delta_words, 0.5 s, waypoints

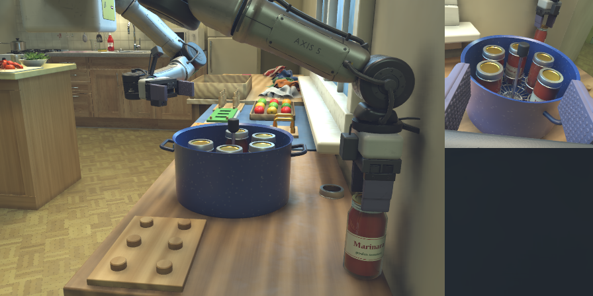R 227 242 576, 0 100 0, -11 0 -99, 64. L -120 149 1052, 76 0 -65, -65 0 -76, 86. Base. Camera 378, 0 28 96, 100 0 0

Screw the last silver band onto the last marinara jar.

R left 29 up 22 away 72 tipaway 10 cw 10 tipright 2 close 42 L right 0 B500500500
